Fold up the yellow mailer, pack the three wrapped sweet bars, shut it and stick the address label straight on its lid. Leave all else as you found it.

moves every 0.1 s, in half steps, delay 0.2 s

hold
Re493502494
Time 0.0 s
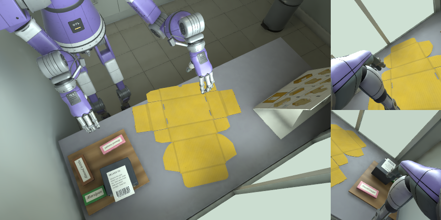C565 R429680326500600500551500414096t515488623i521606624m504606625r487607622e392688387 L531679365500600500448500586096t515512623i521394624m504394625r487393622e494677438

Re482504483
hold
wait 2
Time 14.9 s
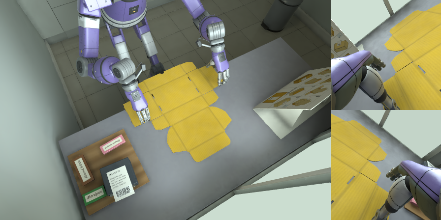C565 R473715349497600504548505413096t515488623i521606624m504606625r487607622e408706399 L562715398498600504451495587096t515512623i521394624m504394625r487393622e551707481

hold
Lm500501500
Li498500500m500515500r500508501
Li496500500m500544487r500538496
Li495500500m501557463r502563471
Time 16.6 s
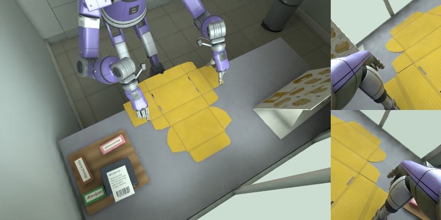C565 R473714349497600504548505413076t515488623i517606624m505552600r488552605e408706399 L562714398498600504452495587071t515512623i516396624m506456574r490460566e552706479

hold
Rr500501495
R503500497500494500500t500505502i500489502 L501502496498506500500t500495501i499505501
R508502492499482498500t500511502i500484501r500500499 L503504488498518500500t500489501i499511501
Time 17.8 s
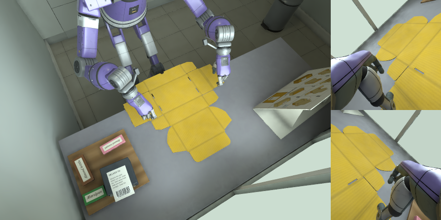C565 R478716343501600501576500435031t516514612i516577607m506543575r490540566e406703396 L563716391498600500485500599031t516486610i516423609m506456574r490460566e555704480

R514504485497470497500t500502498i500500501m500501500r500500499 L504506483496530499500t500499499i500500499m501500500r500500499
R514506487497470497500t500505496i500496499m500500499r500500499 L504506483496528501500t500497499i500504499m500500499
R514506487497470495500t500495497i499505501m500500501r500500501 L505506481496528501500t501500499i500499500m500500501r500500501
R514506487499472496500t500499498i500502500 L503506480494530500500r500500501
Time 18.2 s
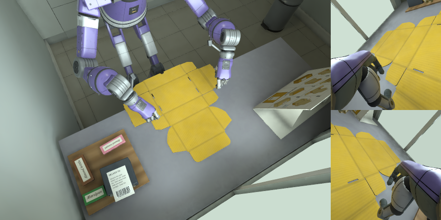C565 R481717340503600500588497453023t516520609i517572607m506544573r490540565e407701394 L564717387498600497506503600027t516482607i516425608m506456574r490460565e557702478

R512504485499470496500t500499499i499504501m500500501 L503506480494530500500
R514506485499470496500 L505504481496530501500
R514506485497470495500i500501500 L505506481496530499500m500500499
R514506485497470495500 L503506480496530499500
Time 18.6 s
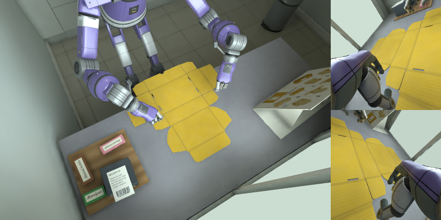C565 R484718338506600500596494473025t516518606i516575608m506543574r490540566e409699391 L564719383496600494527507596026t516482607i516424608m506456575r490460566e558700475

R512506485497472497500 L503508482496528501500
R512512487499474498500 L503512482496526501500
R513522489498478500500 L502522484498522500500
R513532491500482500500 L502532484499518498500
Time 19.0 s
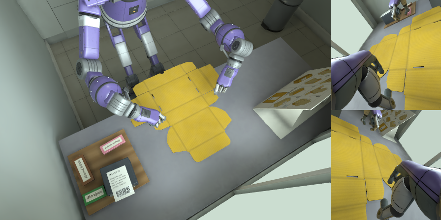C565 R487719335509600500599491491025t516519606i516575607m506543574r490540566e413695388 L565720379495600493544509589026t517482607i516424608m506456574r490460566e559696469

R510540492500486502500 L502540486500512498500
R512548495500490502500 L502546486502508499500
R509540496 L499540489502506499500
R505520497500498500500 L499522496
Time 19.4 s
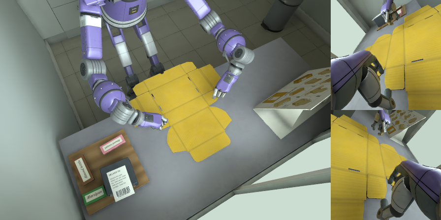C565 R489727333509600501599491506025t516519606i516575607m506543574r490540566e418693386 L565727376495600493556509582026t517482607i516424608m506456574r490460566e558695464

R500506500
hold
hold
R500504500 L500504500
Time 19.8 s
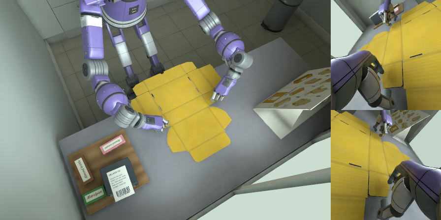C565 R490731332509600501599491508025t516519606i516575607m506543574r490540566e421694386 L565731375495600493558508581026t517482607i516424608m506456574r490460566e556695462

R500508500 L500508500
R502510500 L500510500
R502510500 L502510500
R502510500 L501510502
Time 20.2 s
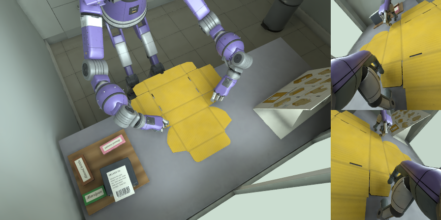C565 R490732332509600501599491508025t516519606i516575607m506543574r490540566e421694386 L565732375495600493558508581026t517482607i516424608m506456574r490460566e556695462

R500510500 L500510502
R500506500 L500506500
hold
L500506500
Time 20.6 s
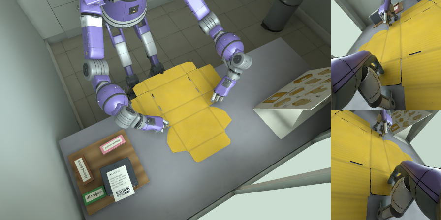C565 R491733332509600501599491508025t516519606i516575607m506543574r490540566e421694386 L566733375495600493558508581026t516482606i516424608m506456574r490460566e556695462

Rt501499500
L500506500500500502500
R504502501 L498504500
R505500503t502499501 L496504499t499500500
R507500504 L496502499
R505500503 L495500497
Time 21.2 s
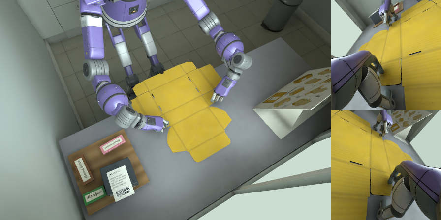C565 R491733333508600501599492508026t516518606i516575607m506543574r490540566e421694386 L566733375495600493558508581026t516482606i516424608m506456574r490460566e556695462

R505500503 L493500496
R505500503 L493500496
R507500504t499500500 L493500496t501500500
R508502502 L493500494
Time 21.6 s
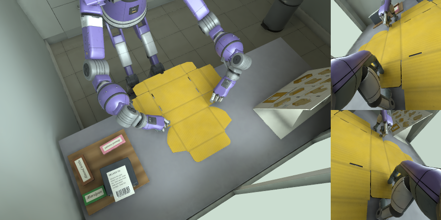C565 R492733333508600501599491508026t517518607i516575607m506543574r490540566e422695387 L565733374495600493558508581026t516482606i516424608m506456574r490460566e556695462

R508502502t499501500 L491500494
R505500503 L491500496
R505500503
L495502497
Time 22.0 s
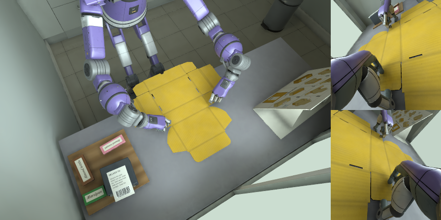C565 R493733334508600500599492508027t516517607i516575607m506543574r490540566e422695387 L563733374495600493558508581027t516483607i516424608m506456574r490460566e555695462

R506502501t501502499 Lt502498499
hold
Lt502497499
Rt502503499
R503500503 L497500497
R503494503 L497496497t502496499
R505488503 L495490497t503496499
R508480502t502504498 L494482499
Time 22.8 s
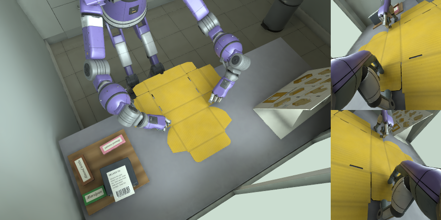C565 R493733334508600501599492508027t515517607i516575607m506543574r490540566e422695387 L563733373495600493558508581027t515483607i516424608m506456574r490460566e555695461

R509474504 L493478496t503496498
R511472507t503504498 L491476494t503495498
R514472510 L487474493
R518472511t503503498 L484472492
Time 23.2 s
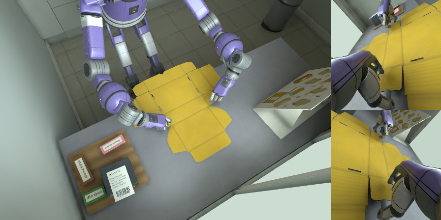C565 R493729334508600500599492508026t515518607i516575607m506543574r490540566e422694386 L563730373495600493558508581027t516483607i516424608m506456574r490460566e556695461

R522472512 L480474489
R525474515 L479478486
R527480515t503502499 L477480486
R527484517 L475482485
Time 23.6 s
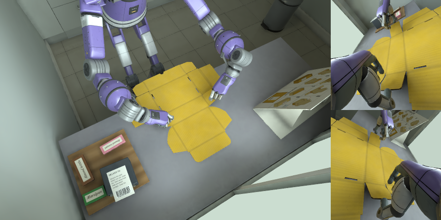C565 R496722335508600500599492508024t517520605i516575607m506543574r490540566e423692385 L561724372495600493558508581026t516481606i516424608m506456574r490460566e556694461

R527488517t502500500 L473488485t502497499
R529492516 L473492485
R530496518t501498501 L471494484
R530500518500502500500 L472498482t501500501
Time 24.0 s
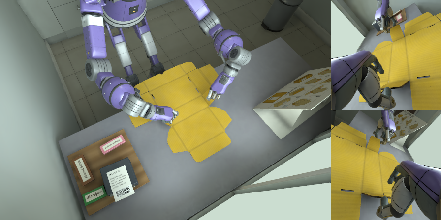C565 R500718338509600500599491508022t517522605i516575607m506543574r490540566e425692385 L558719370495600493558508581024t517480605i516424608m506456574r490460566e556692458

R528506518500504500500t500498502 L472502482t500501501
R529512516500506500500t501497502 L473506483500498500500
R531520516500508500500 L473510483500496500500t500502502
R531530514502514500500t500496502 L473516483500494500500t499503502
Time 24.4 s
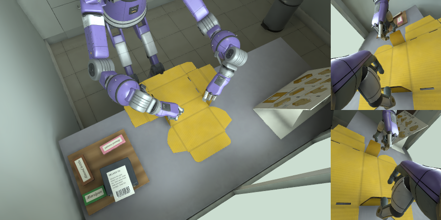C565 R507716341509600500599491506023t517521605i516575607m506543574r490540566e428692385 L551716367495600493558508581023t517478605i516424608m506456574r490460566e554692456

R528540511502520500500t499495502 L475524483500490500500t499504502
R530532510500524498500t499497501 L476532481500484500500t498505503
R523526508499520498500t499499500 L476532479500480502500t499504502
R495508497498506500500 L478526482498478500500
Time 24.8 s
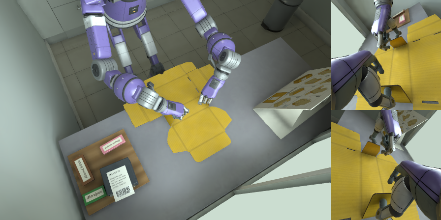C565 R513722344508600500600492495027t517517607i516575607m506543574r490540566e431695388 L546719363496600493553508584025t517481606i516424608m506456574r490460566e551694454

R465494485500492500500t499500500 L485524488498482500500
R446486476500490500500t499501500 L507508504500494500500
R439492480500494500500 L531492523500508500500
R438490492500500500500t500502499 L544488536500510500500t500500499
